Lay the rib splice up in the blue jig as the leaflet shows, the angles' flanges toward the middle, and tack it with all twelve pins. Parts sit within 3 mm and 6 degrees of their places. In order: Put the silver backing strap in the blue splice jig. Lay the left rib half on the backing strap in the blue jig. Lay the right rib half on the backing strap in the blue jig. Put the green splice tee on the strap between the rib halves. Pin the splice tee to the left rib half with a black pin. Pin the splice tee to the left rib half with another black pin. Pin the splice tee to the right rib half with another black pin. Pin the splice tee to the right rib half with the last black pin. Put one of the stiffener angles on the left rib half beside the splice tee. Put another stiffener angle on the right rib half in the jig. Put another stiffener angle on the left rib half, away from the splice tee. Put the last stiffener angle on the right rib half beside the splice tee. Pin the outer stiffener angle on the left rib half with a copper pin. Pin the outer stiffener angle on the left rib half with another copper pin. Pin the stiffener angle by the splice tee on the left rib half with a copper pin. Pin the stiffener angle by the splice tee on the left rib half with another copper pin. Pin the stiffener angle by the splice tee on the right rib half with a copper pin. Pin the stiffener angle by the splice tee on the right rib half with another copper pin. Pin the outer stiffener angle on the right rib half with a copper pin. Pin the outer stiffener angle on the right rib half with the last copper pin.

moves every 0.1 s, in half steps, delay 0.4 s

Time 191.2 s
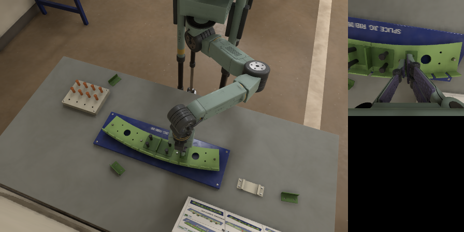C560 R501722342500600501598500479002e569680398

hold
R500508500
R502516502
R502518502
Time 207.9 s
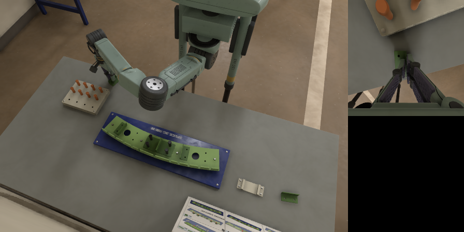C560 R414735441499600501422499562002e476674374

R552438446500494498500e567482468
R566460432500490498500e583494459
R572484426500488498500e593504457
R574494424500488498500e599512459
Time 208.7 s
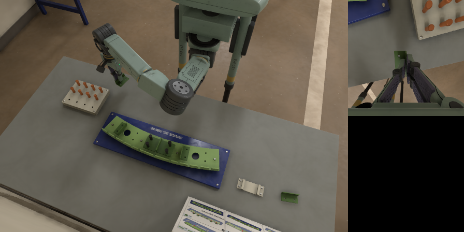C560 R433716423499600501417499556002e502668364

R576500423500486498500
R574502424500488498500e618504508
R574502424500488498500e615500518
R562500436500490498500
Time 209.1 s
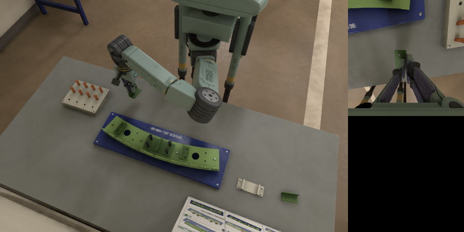C560 R450716407499600500412499548000e526672359

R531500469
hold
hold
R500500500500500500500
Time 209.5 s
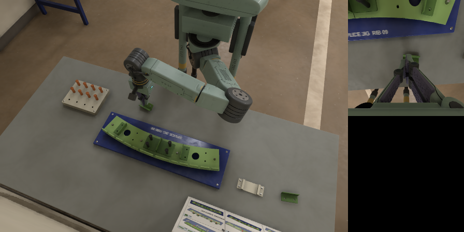C560 R465716392499600501408499540000e549674362

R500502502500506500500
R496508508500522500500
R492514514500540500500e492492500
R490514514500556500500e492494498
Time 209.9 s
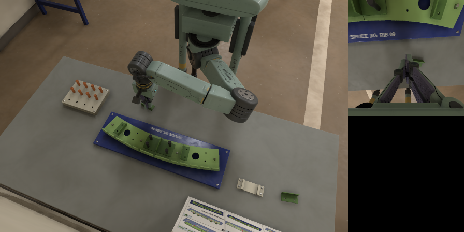C560 R466716391499600501408499540000e550675363

R492510512500564500500e484512493
R494510510500566500500e490504496
R494510510500566500518e492498498
R494510512500568500500
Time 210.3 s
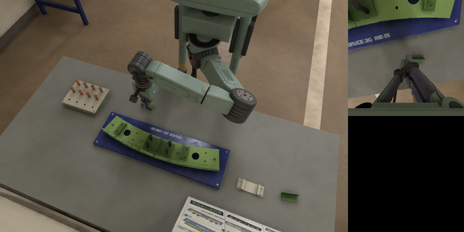C560 R465718393500600501422499563000e548675362

R492512512500566500500e484516491
R494512510500566500500e492498498
R494510510500568502500e488504498
R494510510500566502500e490508496
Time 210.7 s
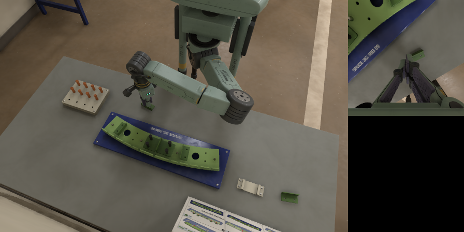C560 R463721395500600501461499592005e545677361

R492512510500568500500e490496498
R494510510498566500500
R494512512498564500500
R494516512500556502500
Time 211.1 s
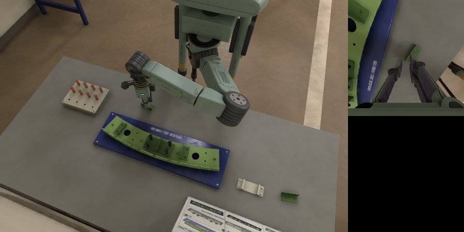C560 R462723397500600501510499599018e543678360

R494518510500540500500
R496514506500520500500
R498508502
R500504500
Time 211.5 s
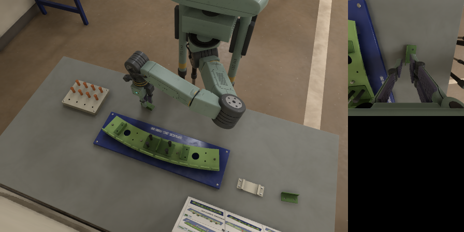C560 R461726400500600500554500584018e540681358

hold
R500502500
hold
hold
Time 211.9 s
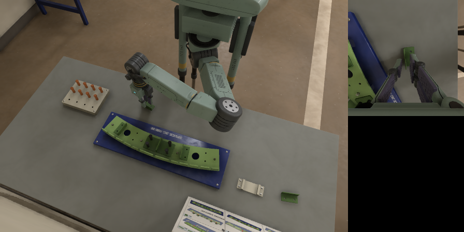C560 R460728401500600500561500579018e538683358

hold
R496512498500490500500
R494524498500482500500
R496530500500486500500
R498526500
R500514500
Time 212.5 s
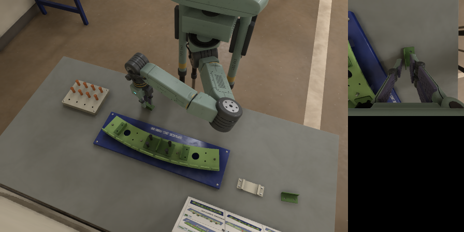C560 R460729401500600500560500580018e538683358

R500504500
hold
R500500500500500500482
hold
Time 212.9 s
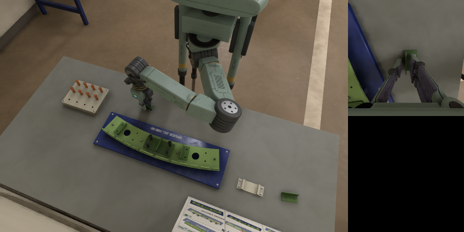C560 R459734400500600500554500584018e538684358

hold
hold
hold
hold
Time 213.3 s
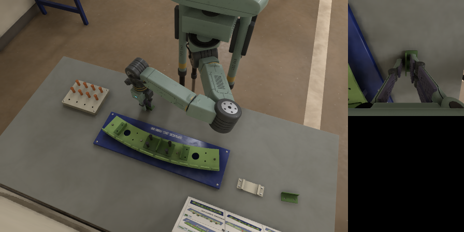C560 R459734400500600500554500584016e538685358

hold
hold
R500478500
R502454496
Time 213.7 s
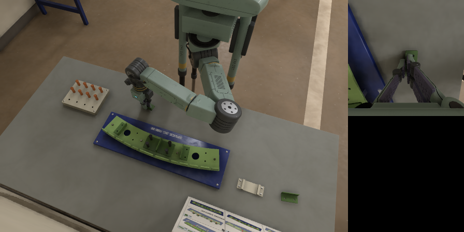C560 R459734400500600500554500584002e538685358

R513434482500506500500e526458513
R529426465500514498500e551450520
R546440446502526498500e575464526
R556462432502536500500e589484529
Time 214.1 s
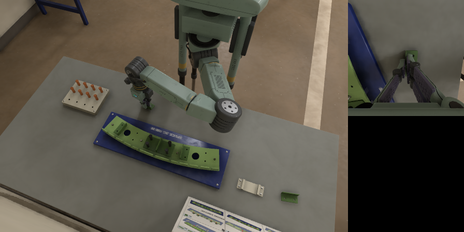C560 R459730400499600500554500584002e538682358

R563480420500542500500e597492535
R565492420498544500500e589496539
R565498420498544498500e579498539
R567500418498546498500e575494544
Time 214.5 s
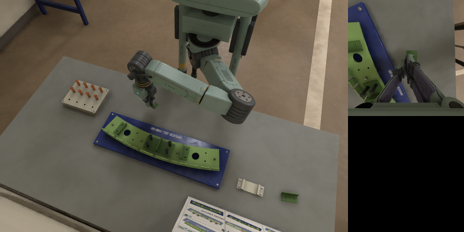C560 R468717390500600501568500574002e553675364

R567500418500546500500e570492546
R565500422500544500500e557498540
R565502420498544498500e547498536
R565502418498544498500e539498533
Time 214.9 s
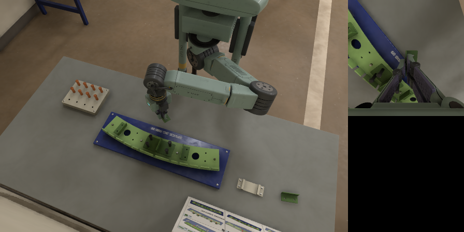C560 R483716372500600501588500548002e571675373

R565500418498544500500e533494531
R565502420498544500500e529496527
R565506420498542500500e521510515
R560512424498538500500e514508512
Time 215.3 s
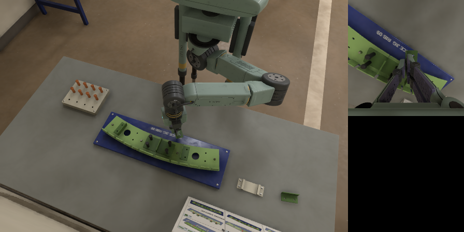C560 R496716358500600501598500521002e580675379

R548522440498524498500e510494514
R533528461498512498500e508496510
R513522482
R504514492
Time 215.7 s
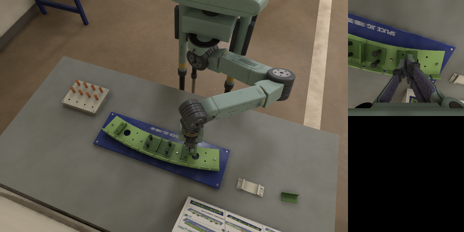C560 R512718339499600501599501487002e587676385

R498508496
hold
hold
hold
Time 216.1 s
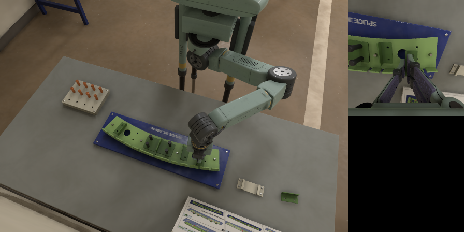C560 R517722334500600501598500482002e588676387

hold
R504506502498498502500
R512512510498494502500
R517514515500492500500
R515510516500492500500
R510512510
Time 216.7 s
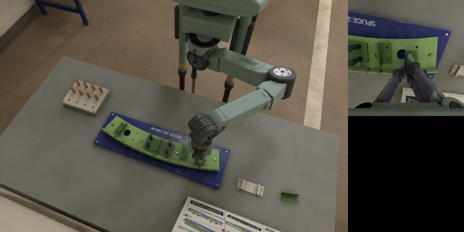C560 R517722334500600501598500482002e588676387

R504514504
hold
hold
R500504500500500500510
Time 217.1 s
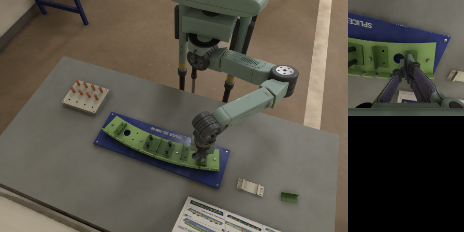C560 R520725337499600499599501487002e592678391

R500502500500500500512
hold
hold
hold
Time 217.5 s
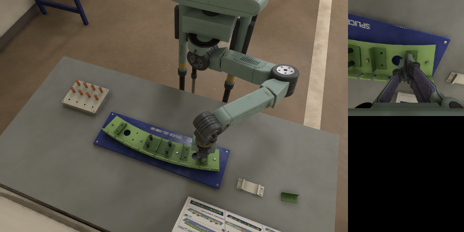C560 R520726337500600500599500487002e592678391

hold
hold
R500498500
R500498500500500500482
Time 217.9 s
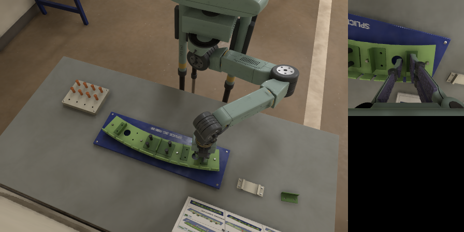C560 R520726337500600500599500487018e592678391

R500498500
hold
hold
hold
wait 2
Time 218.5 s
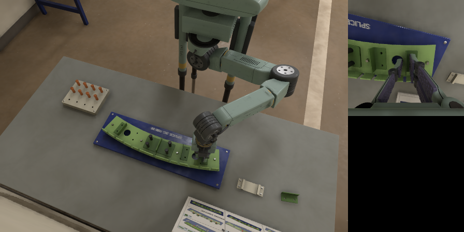C560 R520726337500600500599500487014e592678391

hold
hold
R500498502
hold
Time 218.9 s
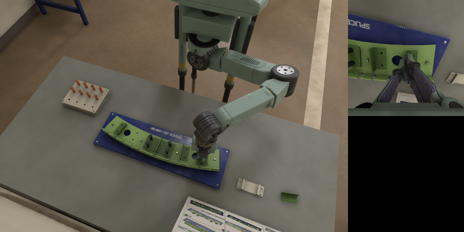C560 R520726337500600500599500487002e592678391

R500498504
R500500504
R500502502
R500504500
hold
R500502500
